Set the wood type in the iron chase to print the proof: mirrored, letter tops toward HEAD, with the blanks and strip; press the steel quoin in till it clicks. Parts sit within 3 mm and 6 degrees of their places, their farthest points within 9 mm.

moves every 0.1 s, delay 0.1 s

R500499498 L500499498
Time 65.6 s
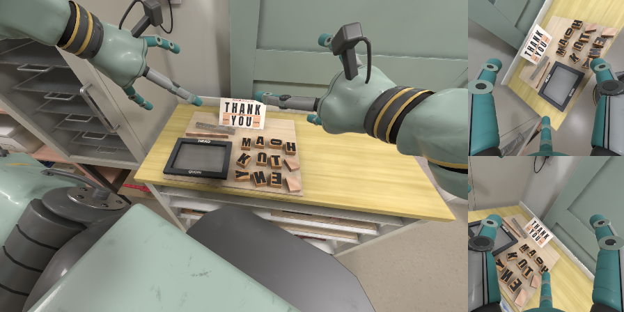C550 R531541326466529589594500535142t500418647i571541647m429541647e618516255 L465547341542573553574506433142t500582647i571459647m429459647e376530304

B501495500
B502484502
L502498498 B505468503
B507454505
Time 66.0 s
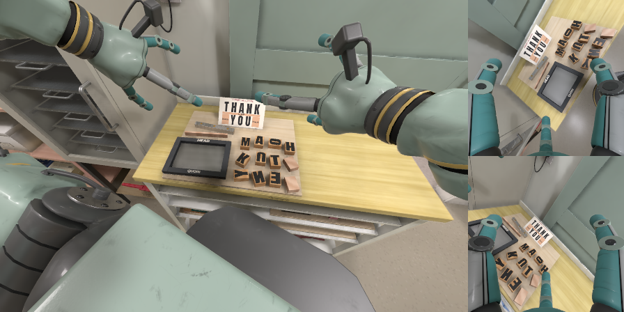C551 R532541326466530589594500535142t500418647i571541647m429541647e621516254 L466548341543573553574505433142t500582647i571459647m429459647e379530303

B508444505
B509440505
B508444505
B507453505
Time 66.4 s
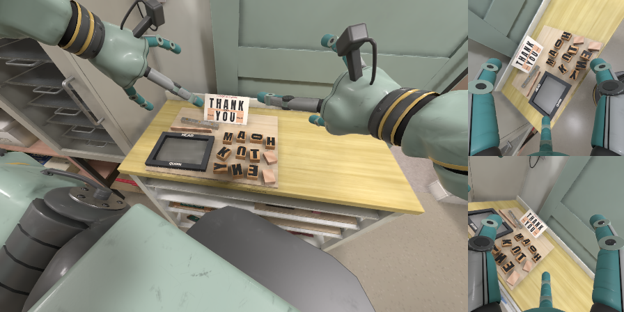C550 R531541326466529590594501535142t500418647i571541647m429541647e617516256 L465547341541574554574507433142t500582647i571459647m429459647e375530305

B505467503
B503484501
hold
hold
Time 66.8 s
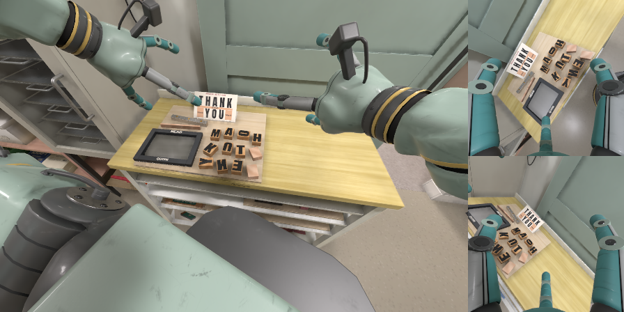C550 R530541326466529589593500535142t500418647i571541647m429541647e616515257 L465547341542573554574506434142t500582647i571459647m429459647e374532305

hold
hold
hold
hold
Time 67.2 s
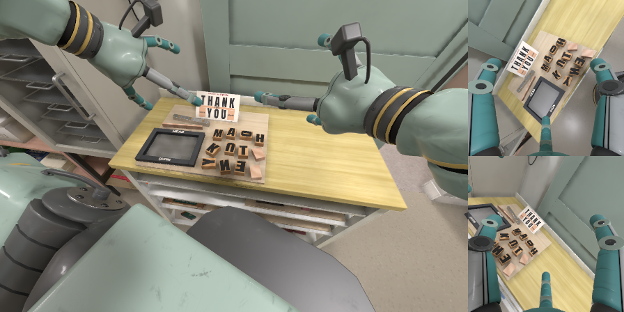C550 R531541326466529589594500535142t500418647i571541647m429541647e619516255 L465547341542573553574506433142t500582647i571459647m429459647e376530304

hold
hold
hold
hold
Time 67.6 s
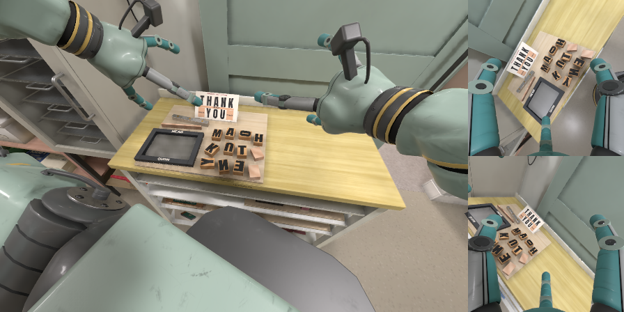C550 R531541326466529589594500535142t500418647i571541647m429541647e618516256 L465547341542573553574506433142t500582647i571459647m429459647e376531304

hold
hold
Lt500493500i494503500m506503500
Lt500488500i489506500m511506500
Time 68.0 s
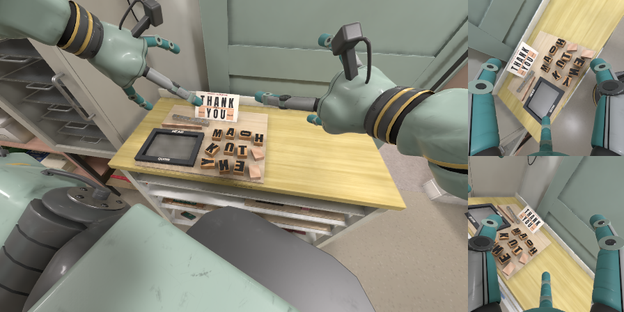C550 R531541326466529589594500535142t500418647i571541647m429541647e618516256 L465547341542573553574506433142t500580647i569460647m431460647e376530304

L500500499t500489500i490506500m510506500
Lt500491500i491506500m509506500
Lt500494500i490506500m509506500
Lt500495500i490506500m510506500
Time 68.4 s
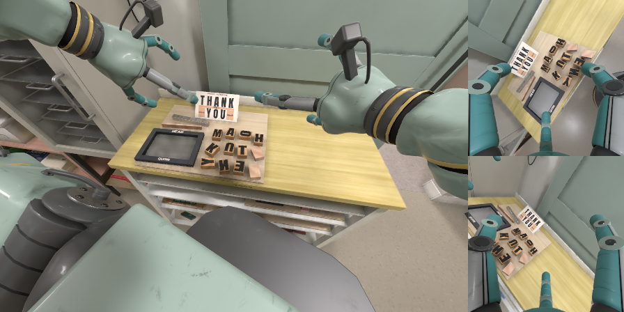C550 R531541326466529589594500535142t500418647i571541647m429541647e618516255 L465548341542573553574506433115t500566647i556468647m444468647e376531304

L500498498t500495500i490505500m510505500
Lt500493500i490505500m510505500
Lt500492500i490506500m510505500
Lt500492500i490506500m510506500
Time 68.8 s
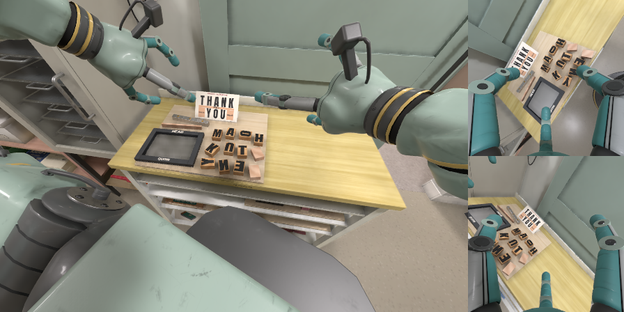C550 R531541326466529589594500535142t500418647i571541647m429541647e618516256 L465548341542573553574506433091t500558647i544474647m456474647e376531304

Lt500492500i496503500m504503500
Lt500491500i496502500m504503500
Lt500491500
Lt500500499i497502499m503501499
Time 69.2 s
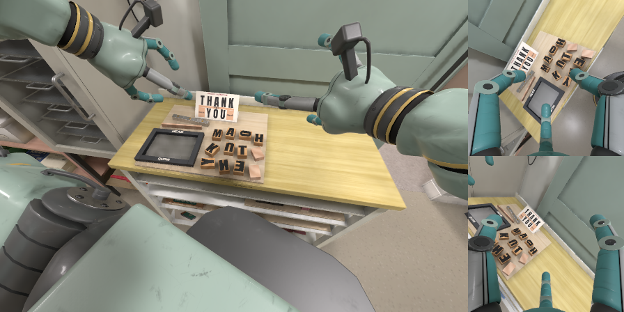C550 R531541326466529589594500535142t500418647i571541647m429541647e618516255 L465548341542573553574506433074t500548647i538478647m462478647e376531304

Lt500492499i486508497m514508497
Lt500499500i499501500m501501500
Lt500488499i490506498m510506498
Lt500499500i506496501m494496501
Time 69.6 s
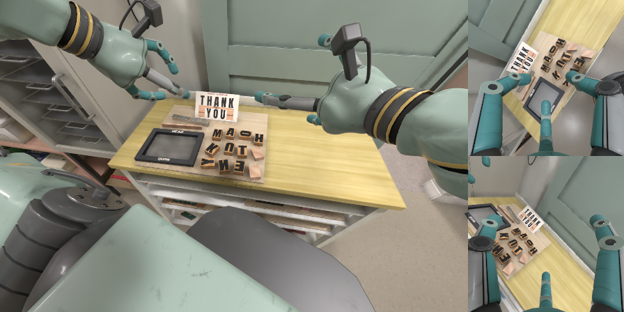C550 R531541326466529589594500535142t500418647i571541647m429541647e618516256 L465548341542573553574506433060t500542646i531482646m469482646e376531304

hold
hold
hold
hold
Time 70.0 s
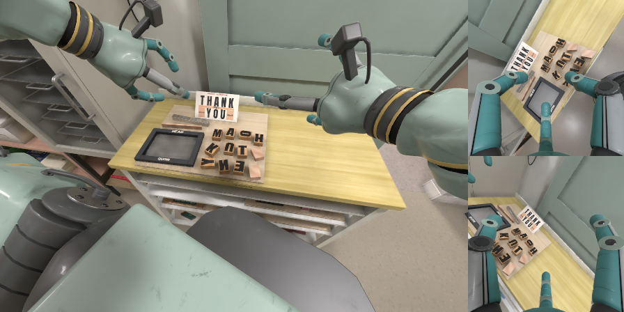C550 R531541326466529589594500535142t500418647i571541647m429541647e618516256 L465548341542573553574506433069t500542646i537479646m464479646e376531304

Li501500500
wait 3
L500498497
hold
L501497497
hold
L501498498
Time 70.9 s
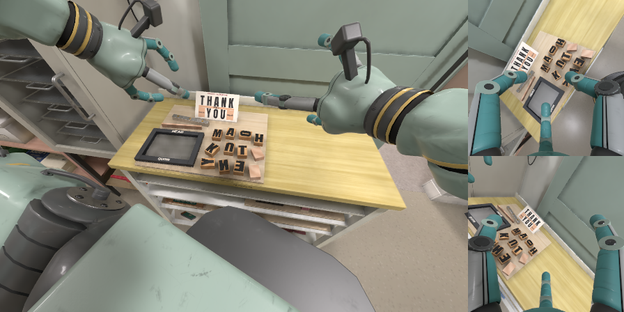C550 R531541326466529589594500535142t500418647i571541647m429541647e618516255 L465547341542573553574506433069t500542646i537479646m464479646e376530304

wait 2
L500499499
L500500502498499498500
L500503506496497495500
L500507512492495492500e501521511
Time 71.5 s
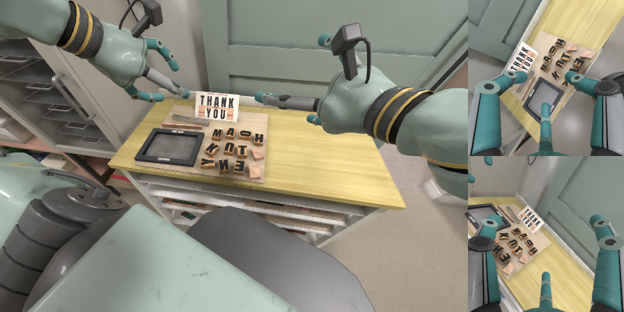C550 R531541326466529589594500535142t500418647i571541647m429541647e618516256 L465548342543573553575503434069t500542646i537479646m464479646e376532305

L501512517489493489500e503527514
L503517522485491487500e504532517
L506523526483489486500
L511529529480489486500e513544526
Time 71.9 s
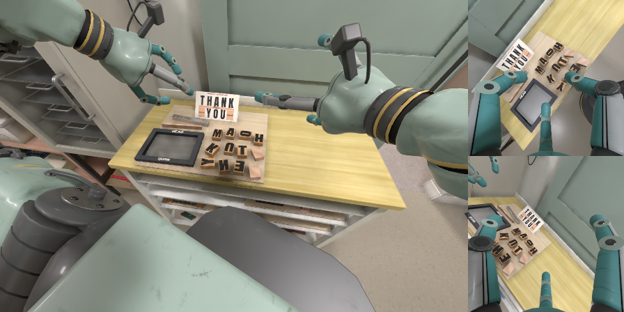C550 R531541326466529589594500535142t500418647i571541647m429541647e618516256 L466553349549575545580483443069t500542646i537479646m464479646e377542311

L517536531478489486500e518545531
L524542530476489487500
L531547528475490489500
L538550524475491492500e538545537
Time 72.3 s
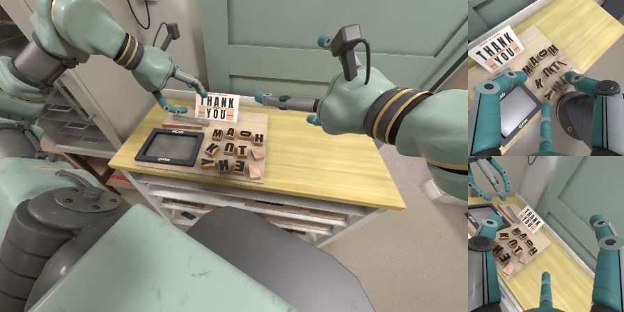C550 R531541326466529589594500535142t500418647i571541647m429541647e618516255 L474567359556577531581457462069t500542646i537479646m464479646e385558321

L545551520475493495500e543541537
L549551514477494499500e547534536
L551548509479495501500e550529534
L550545503482496503500e547524529
